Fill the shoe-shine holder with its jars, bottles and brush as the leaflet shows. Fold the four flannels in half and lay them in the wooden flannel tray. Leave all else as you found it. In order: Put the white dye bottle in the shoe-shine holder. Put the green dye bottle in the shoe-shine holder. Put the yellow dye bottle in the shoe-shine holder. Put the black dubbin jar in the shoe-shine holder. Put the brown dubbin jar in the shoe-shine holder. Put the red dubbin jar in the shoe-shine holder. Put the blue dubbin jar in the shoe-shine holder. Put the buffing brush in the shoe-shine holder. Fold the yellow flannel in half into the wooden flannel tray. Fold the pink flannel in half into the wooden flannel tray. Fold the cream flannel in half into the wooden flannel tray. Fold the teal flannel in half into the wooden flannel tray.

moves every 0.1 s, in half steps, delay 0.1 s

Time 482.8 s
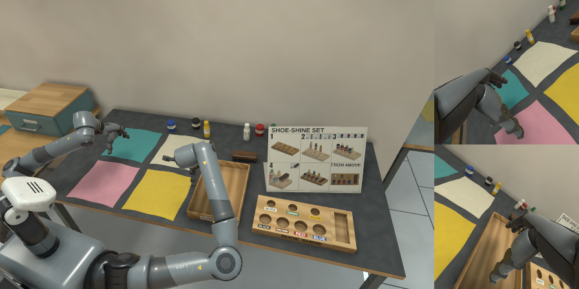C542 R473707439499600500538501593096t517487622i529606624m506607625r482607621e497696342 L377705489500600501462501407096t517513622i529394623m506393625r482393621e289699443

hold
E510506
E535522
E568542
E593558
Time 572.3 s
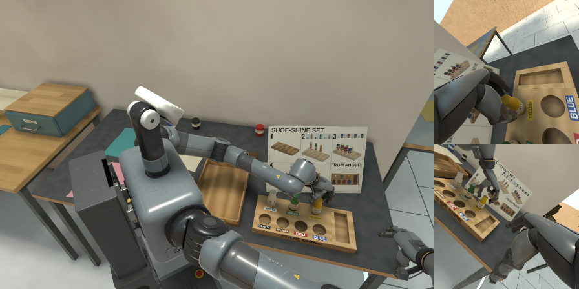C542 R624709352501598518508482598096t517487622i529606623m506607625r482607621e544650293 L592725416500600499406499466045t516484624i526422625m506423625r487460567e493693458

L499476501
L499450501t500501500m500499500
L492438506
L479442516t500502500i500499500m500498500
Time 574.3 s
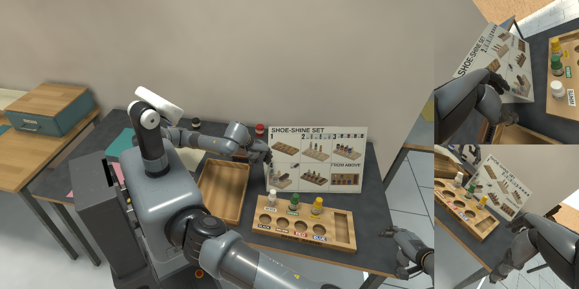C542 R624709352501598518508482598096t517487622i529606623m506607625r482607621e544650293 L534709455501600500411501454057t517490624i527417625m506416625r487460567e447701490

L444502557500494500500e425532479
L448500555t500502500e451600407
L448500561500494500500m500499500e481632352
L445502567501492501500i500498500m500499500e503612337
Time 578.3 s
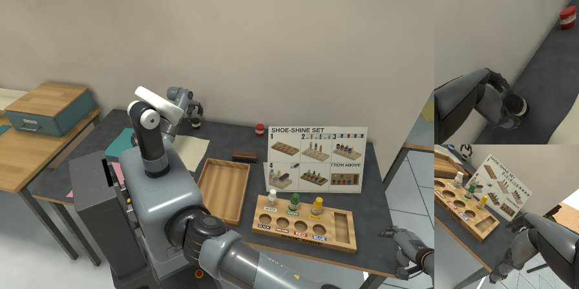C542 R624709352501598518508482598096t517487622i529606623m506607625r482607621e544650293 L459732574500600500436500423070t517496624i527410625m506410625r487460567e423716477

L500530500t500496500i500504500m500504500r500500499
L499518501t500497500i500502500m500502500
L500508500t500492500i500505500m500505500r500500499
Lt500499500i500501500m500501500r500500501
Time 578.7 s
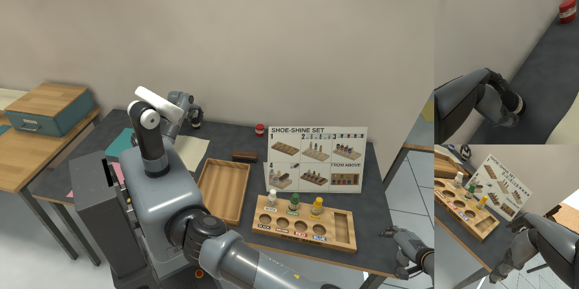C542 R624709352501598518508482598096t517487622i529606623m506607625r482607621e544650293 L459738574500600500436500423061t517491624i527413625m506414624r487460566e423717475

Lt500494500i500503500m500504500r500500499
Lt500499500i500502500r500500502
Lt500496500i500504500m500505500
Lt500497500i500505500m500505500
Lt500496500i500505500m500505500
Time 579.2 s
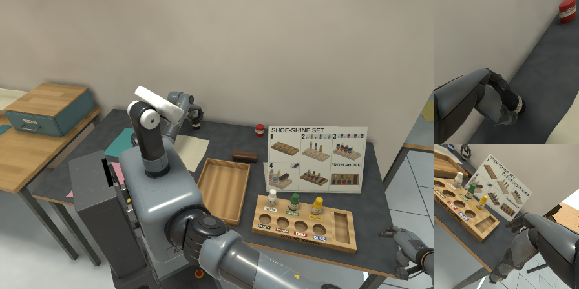C542 R624709352501598518508482598096t517487622i529606623m506607625r482607621e544650293 L459738574500600500436500423052t517486624i527417625m506418624r487460566e423717475

Lt500497500i500505500m500505500
Lt500497500i500505500m500505500
Lt500497500i500505500m500505500
Lt500496500i499505500m500499500
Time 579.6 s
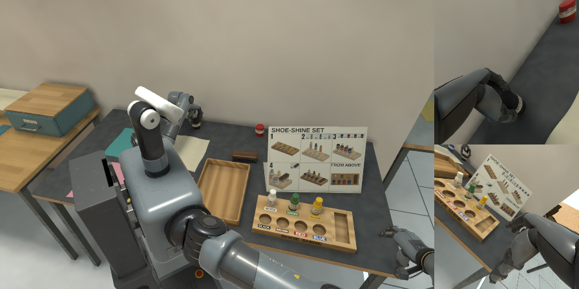C542 R624709352501598518508482598096t517487622i529606623m506607625r482607621e544650293 L459738574500600500436500423042t517482624i526423625m506424625r487460567e423717475

Lt500498500i500501500m500501500
Lt501492499i500503499m500504499r500500498
Lt501487497i500506498m500507498r500500497
Lt501489498i500506499m500505499
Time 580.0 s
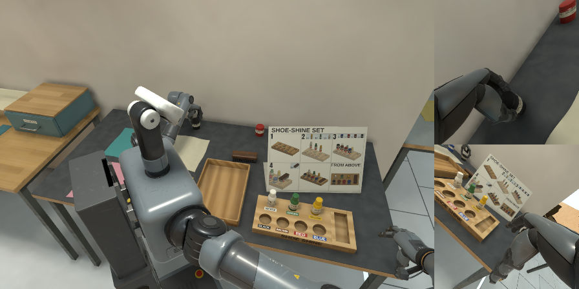C542 R624709352501598518508482598096t517487622i529606623m506607625r482607621e544650293 L459738574500600500436500423040t517482624i526425625m506425625r487460567e423717475

Lt501489498i499507499m500506499r500500497
Lr500500497
hold
Lr500500497
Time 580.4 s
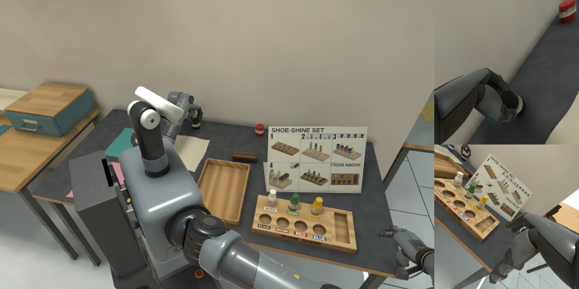C542 R624709352501598518508482598096t517487622i529606623m506607625r482607621e544650293 L459738574500600500436500423039t517481623i526426625m506426625r487460563e423717475

hold
L500496500
L499478496r500499497
L500456492
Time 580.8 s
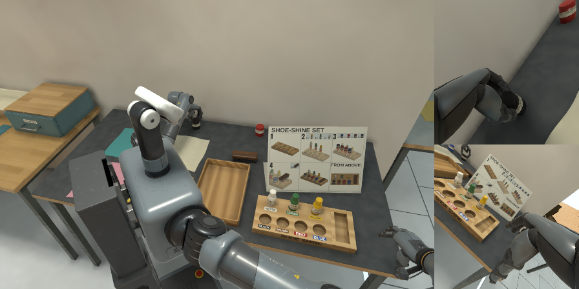C542 R624709352501598518508482598096t517487622i529606623m506607625r482607621e544650293 L459737574500600500436500423039t517481623i526426625m506426625r487460560e423717475

L506448483
L511452474500502500500t501488498r500499499
L518462465500506500500t501486498m500507498e510506493
L528470455497508500500t501485497i499508499m500508498r500499499
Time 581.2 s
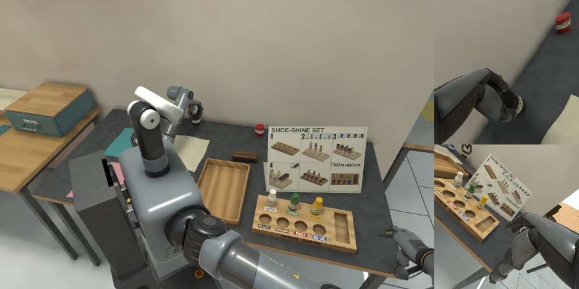C542 R624709352501598518508482598096t517487622i529606623m506607625r482607621e544650293 L461727570500600501435501424039t517481623i526426625m506426625r487458557e423717475

L539476446497506500500t501484497
L549480439500506500500
L553482432500508500500
L555484430500508500500
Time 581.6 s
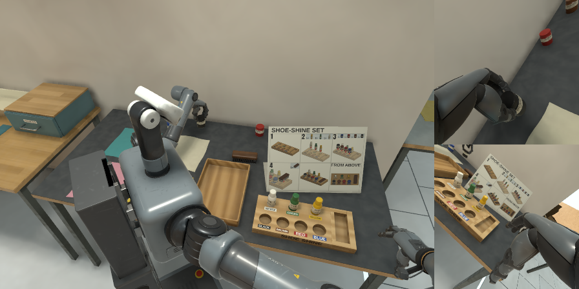C542 R624709352501598518508482598096t517487622i529606623m506607625r482607621e544650293 L470722558500600500431500428038t517480624i526426625m506426625r486458556e426720471

L559486429499508499500
L558490428499508499500
L552492430500508500500
L549492433499506501500
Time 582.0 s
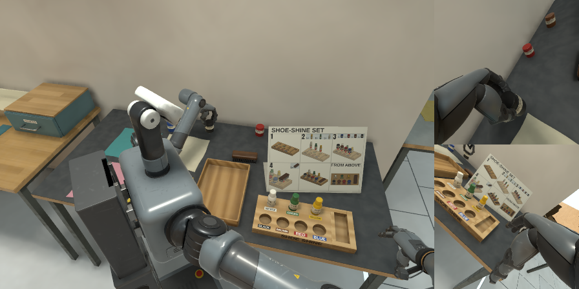C542 R624709352501598518508482598096t517487622i529606623m506607625r482607621e544650293 L482720542500600501427501432038t517480624i526426625m506426625r486458556e428723465

L546492436497506500500
L546494436499508499500
L545496438500506500500
L545496438500506500500
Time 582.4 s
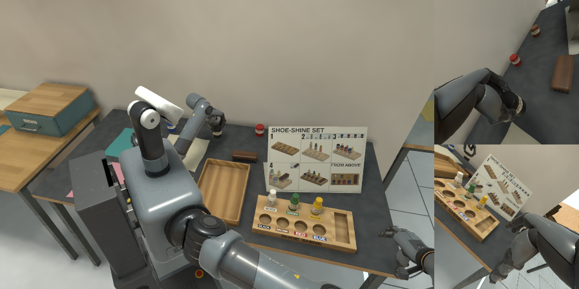C542 R624709352501598518508482598096t517487622i529606623m506607625r482607621e544650293 L492718528500600500424500435038t517480624i526426625m506426625r486458556e431726460

L546496436499506499500
L545496435499506499500
L545496435500506500500
L542494435500508500500e506502491
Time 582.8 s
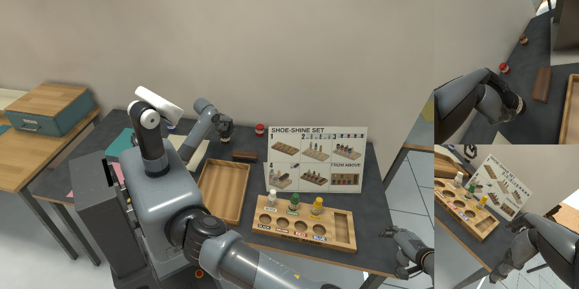C542 R624709352501598518508482598096t517487622i529606623m506607625r482607621e544650293 L502718514500600501421500439038t517480624i526426625m506426625r486458556e433727455

L541496433497508500500e493500501
L541498433497506500500e497500500
L538496433500506500500
L535494433500508500500
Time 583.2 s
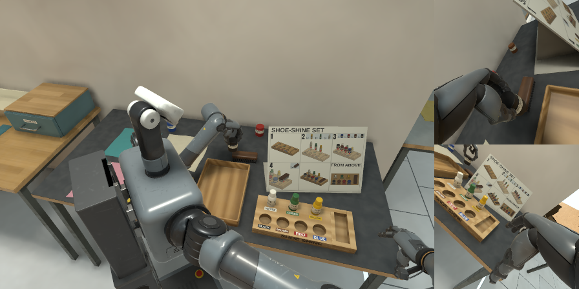C542 R624709352501598518508482598096t517487622i529606623m506607625r482607621e544650293 L511717500500600500418500442038t517480624i526426625m506426625r486458556e433728454

L532496431499508499500
L531496429499506499500e504502493
L527496428500506500500e504500499
L524496428500506500500e503498506
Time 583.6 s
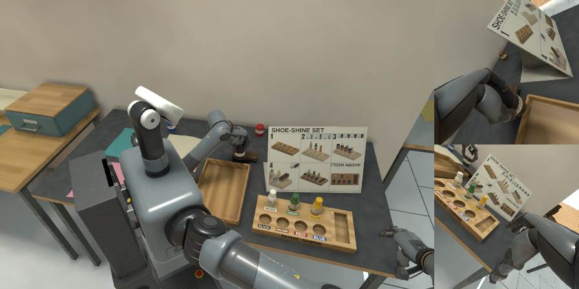C542 R624709352501598518508482598096t517487622i529606623m506607625r482607621e544650293 L518716485500600501415500447038t517480624i526426625m506426625r486458556e435728451

L525496426499506499500e507500501
L524496425497506500500e514500494
L519498424499506501500
L517498424500506500500
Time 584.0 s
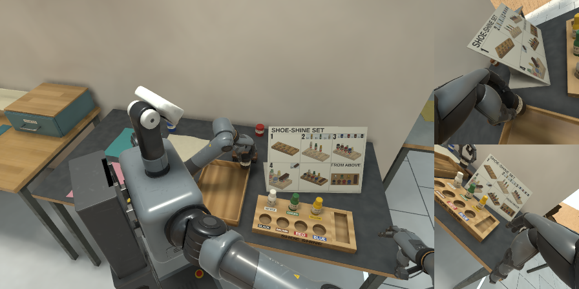C542 R624709352501598518508482598096t517487622i529606623m506607625r482607621e544650293 L524716469500600500413500450038t517480624i526426625m506426625r486458556e437728451

L515496425499506499500
L512496425499506499500e516500496
L508498424499506501500e513498510
L504500422499506501500e513498507
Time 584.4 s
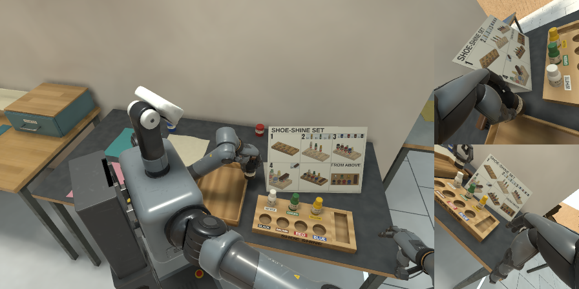C542 R624709352501598518508482598096t517487622i529606623m506607625r482607621e544650293 L527715452500600500411500454038t517480624i526426625m506426625r486458556e440729449

L498500419500506500500e513500493
L497500418500506500500e514502483
L500498421497506500500e521502479
L505498424497506500500
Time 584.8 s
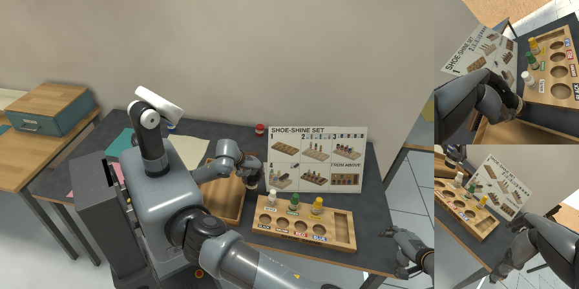C542 R624709352501598518508482598096t517487622i529606623m506607625r482607621e544650293 L527715434500600501409500458038t517480624i526426625m506426625r486458556e443728448

L511502426
L519504426500502500500
L531512429
L541518433
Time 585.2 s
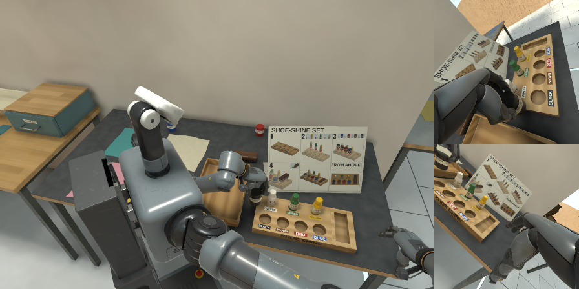C542 R624709352501598518508482598096t517487622i529606623m506607625r482607621e544650293 L530716418500600501408501460038t517480624i526426625m506426625r486458556e449728443

L541526450
L535530473
L523534489
L513530496
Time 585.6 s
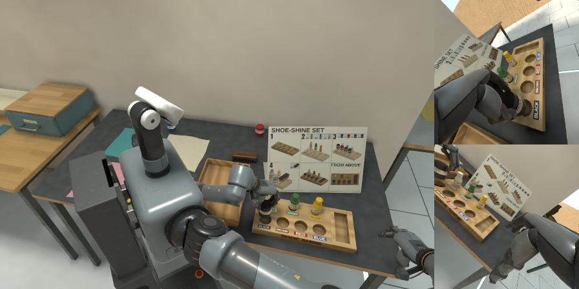C542 R624709352501598518508482598096t517487622i529606623m506607625r482607621e544650293 L538722409500600501408500460038t517480624i526426625m506426625r486458556e454727438

L506518500
hold
hold
hold
Le510494527
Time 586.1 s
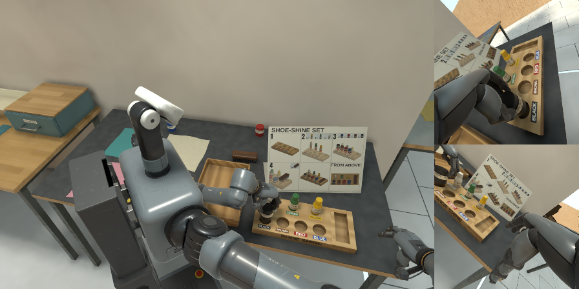C542 R624709352501598518508482598096t517487622i529606623m506607625r482607621e544650293 L539726409500600500408500460038t517480624i526426625m506426625r486458556e453728438

L499500499e527482564
L499500499499502501500e540470587
Le543460590
Le544450586
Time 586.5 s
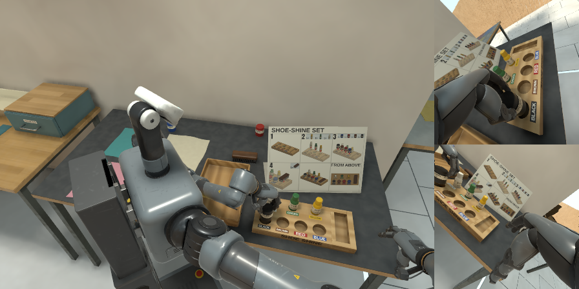C542 R624709352501598518508482598096t517487622i529606623m506607625r482607621e544650293 L539726409500600500408500461038t517480624i526426625m506426625r486458556e458724450

Le544442580
L497500500e546436576
Le544430569
Le544422561
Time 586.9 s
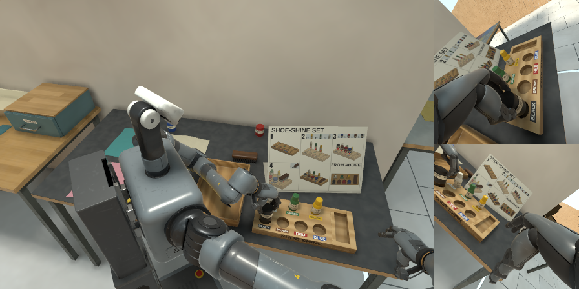C542 R624709352501598518508482598096t517487622i529606623m506607625r482607621e544650293 L539726409500600500408500461038t517480624i526426625m506426625r486458556e467712468

Le543416554
L499500499501500501500e543410548
Le538414535
L499498501e521446521
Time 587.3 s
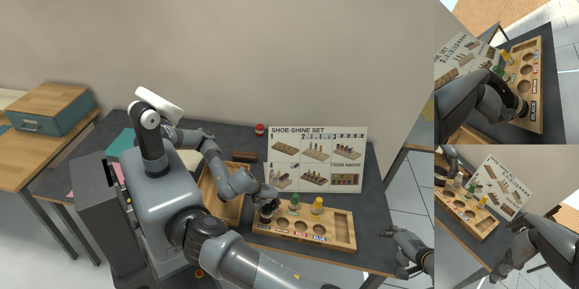C542 R624709352501598518508482598096t517487622i529606623m506607625r482607621e544650293 L539726409500600500408501460038t517480624i526426625m506426625r486458556e477694480

L499498501e506482508
hold
hold
hold
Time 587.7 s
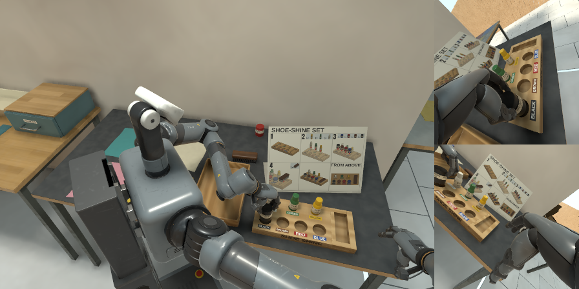C542 R624709352501598518508482598096t517487622i529606623m506607625r482607621e544650293 L539726409500600500408500460038t517480624i526426625m506426625r486458556e480687482

L500506497503500500500
L501512496506500500500
L501512496
L500510497
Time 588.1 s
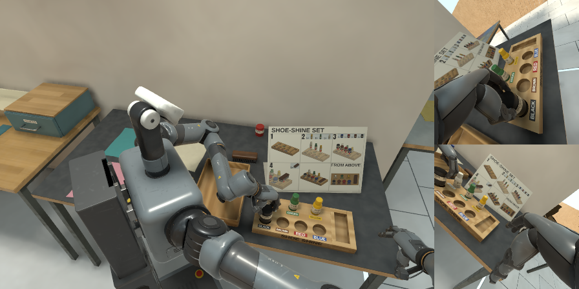C542 R624709352501598518508482598096t517487622i529606623m506607625r482607621e544650293 L540727408500600503408501460038t517480624i526426625m506426625r486458556e480688481

L499512501
L499512501
L500514500
L500514500
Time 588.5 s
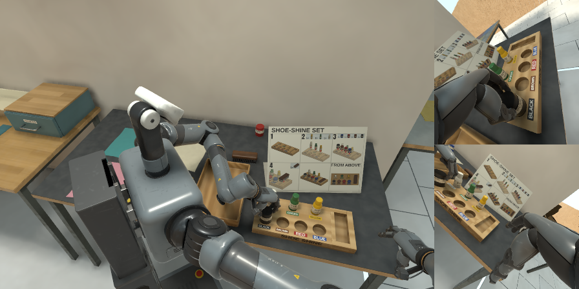C542 R624709352501598518508482598096t517487622i529606623m506607625r482607621e544650293 L540730408500600503408501460038t517480624i526426625m506426625r486458556e480689481

L499514499
L500510500
L500508500
L499508501
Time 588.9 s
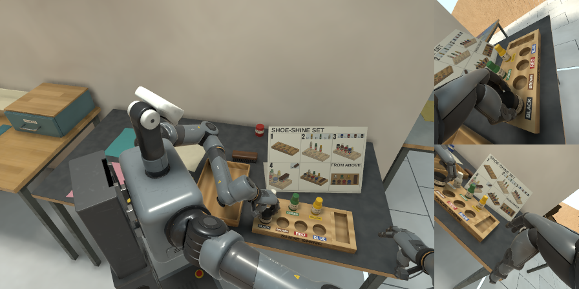C542 R624709352501598518508482598096t517487622i529606623m506607625r482607621e544650293 L540733408500600503408501461038t517480624i526426625m506426625r486458556e479690481

Lt503484497m500508497
L500504500
L500502500
hold
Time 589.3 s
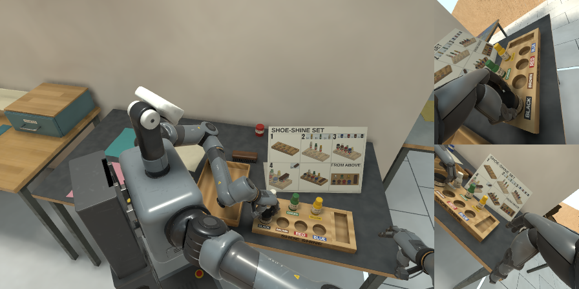C542 R624709352501598518508482598096t517487622i529606623m506607625r482607621e544650293 L540734408500600503408501460038t518481624i526426625m506427624r486458556e479690481

hold
Lt500492499i500504499m500504499
Lt499500500i500501500m500500501
Lt500501500i500499500m500499500
Lt500501500i500498500m500498500
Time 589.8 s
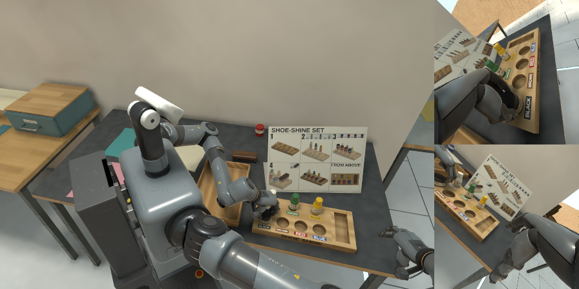C542 R624709352501598518508482598096t517487622i529606623m506607625r482607621e544650293 L539734408500600503408501461040t518482624i526425625m506426625r486458556e479690481

Lt501502500i500497500m500498499
Lt500502500i500497500m500497500
Lt500505500i500495500m500495500r500501504
Lt499504500r500502506
Lr500503507
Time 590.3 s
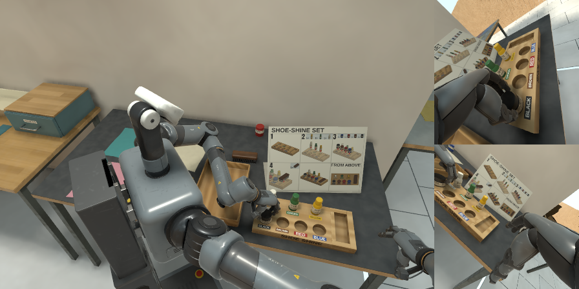C542 R624709352501598518508482598096t517487622i529606623m506607625r482607621e544650293 L539734408500600503408501461047t518485624i526421625m506422624r487458557e479690481

Lr500501506
Lr500500504
Lr500499503
hold
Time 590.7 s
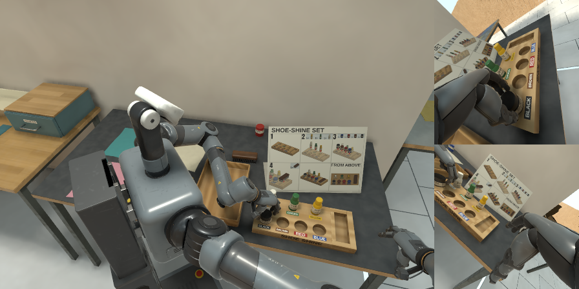C542 R624709352501598518508482598096t517487622i529606623m506607625r482607621e544650293 L539734408500600503408501461052t517488624i527419625m506420624r487460565e479690481

Lr500500501
hold
L500490500
L499470499
L496446501m500499500e510478504
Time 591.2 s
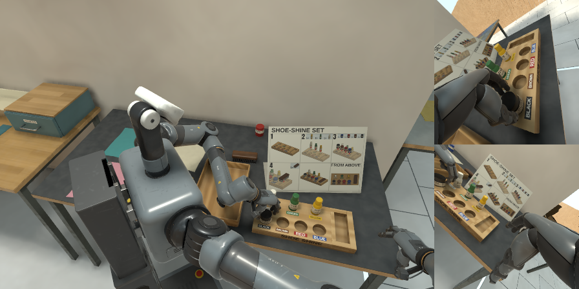C542 R624709352501598518508482598096t517487622i529606623m506607625r482607621e544650293 L539733408500600503408501461052t517488624i527419625m506419624r487460567e479690481

L494426506e509472511
L489426517497500500500t500501500i500499500m500498500e496476518
L479440530496502501500e479482530
L473456547497502500500t500502500i500498500m500498500e462482541
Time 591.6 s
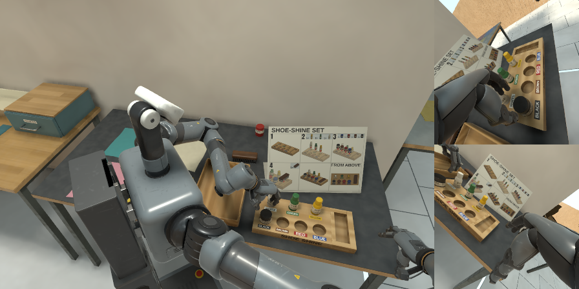C542 R624709352501598518508482598096t517487622i529606623m506607625r482607621e544650293 L538718411500600501408501461053t517488624i527418625m506418624r487460567e480686483

L471472561499502499500e444482551
L473484567500504500500t500502500i500498500m500498500e432484551
L479490561500504500500m500499500e424540523
L485492555500504500500e416616476
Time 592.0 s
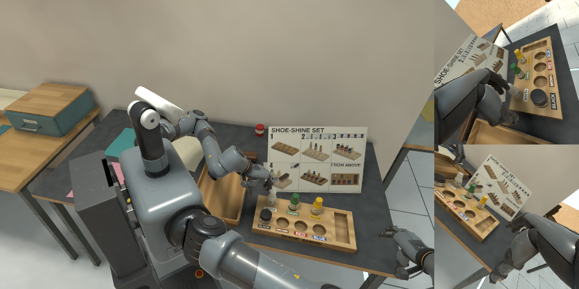C542 R624709352501598518508482598096t517487622i529606623m506607625r482607621e544650293 L532712423501600500407501463057t517490624i527417625m506416624r487460567e469682493

L486496559t500501500i500499500m500499500e408650440
L485498572500502500500e405636420
L485502581500504500500t500501500i500499500e413606420
L485504584501504499500t500501500m500499500e428572434
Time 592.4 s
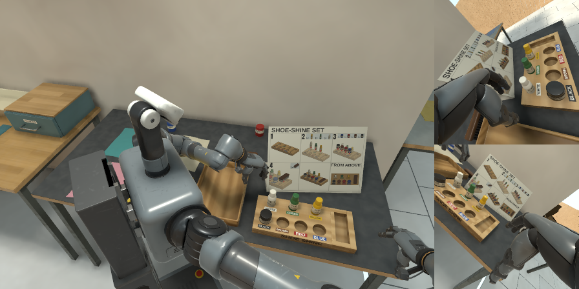C542 R624709352501598518508482598096t517487622i529606623m506607625r482607621e544650293 L528712437500600499406500466059t517491624i527416625m506415624r487460567e449708483

L488502583503504500500t500502500i500499500m500499500e442540456
L489500582503504500500i500499500e450516482
L489500579501506499500i500498500m500499500
L486502579501506499500m500499500
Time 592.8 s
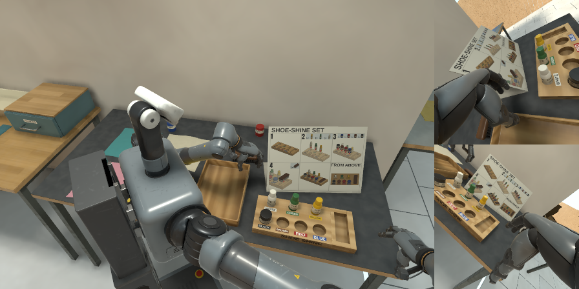C542 R624709352501598518508482598096t517487622i529606623m506607625r482607621e544650293 L525712455500600500405500469061t517492624i527415625m506415624r487460567e436718474

L482500581500506500500t500502500m500498500
L479500581501506501500i500499500
L476500581501506501500i500499500m500498500
L478500579501506499500
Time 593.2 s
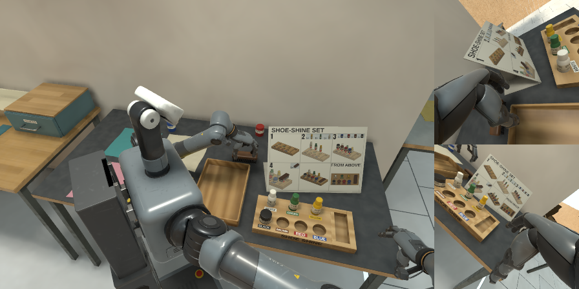C542 R624709352501598518508482598096t517487622i529606623m506607625r482607621e544650293 L521712473500600500403500474064t517494624i527413625m506413624r487460567e426716476

L482500581501506499500t500502500i500498500
L489500579500506500500m500499500
L498500576500506500500m500499500
L509500576500506500500
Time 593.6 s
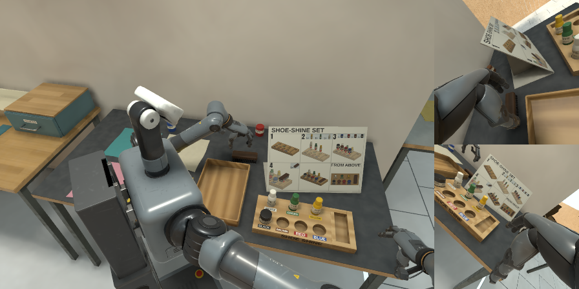C542 R624709352501598518508482598096t517487622i529606623m506607625r482607621e544650293 L518712490500600499402500479067t517495624i527412625m506412624r487460567e420715477

L517502576501506501500i500499500m500499500
L520502576503508500500
L523500576501508499500t500501500
L523500576500506500500
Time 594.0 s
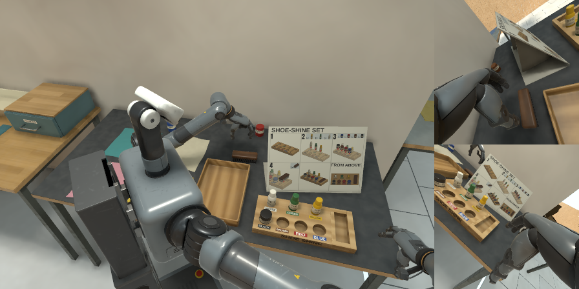C542 R624709352501598518508482598096t517487622i529606623m506607625r482607621e544650293 L521712506500600500401500485068t517495624i527411625m506411624r487460567e423711482

L524502572500506500500
L527502566501506499500
L524502555501506499500m500499500
L519502541
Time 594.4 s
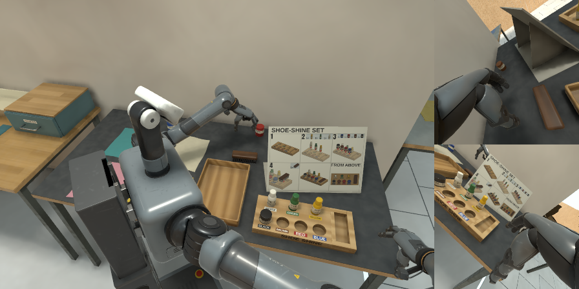C542 R624709352501598518508482598096t517487622i529606623m506607625r482607621e544650293 L527713522500600500401500490069t517496624i527411625m506411624r487460567e430706487

L511500525
hold
L500500503
hold
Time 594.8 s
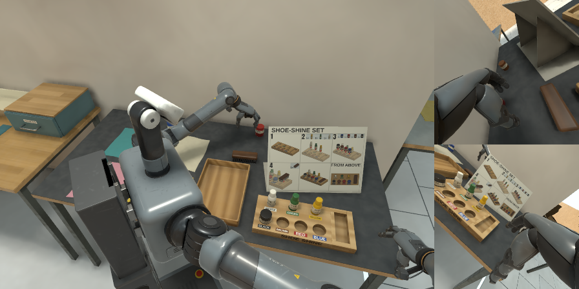C542 R624709352501598518508482598096t517487622i529606623m506607625r482607621e544650293 L529713526500600500400500491070t517496624i527411625m506410624r487460567e434704489

L500500500
B504500500
B517500500
B532500500
B543500500
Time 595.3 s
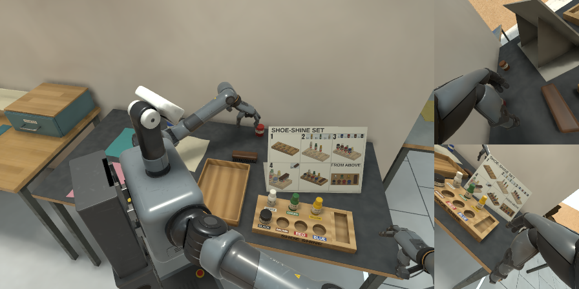C542 R626708352502598518508482598096t517487622i529606623m506607625r482607621e546650295 L530712527501600500400501490070t517496624i527411625m506410624r487460567e436704491

B545500500
B539500500
B526500500
hold
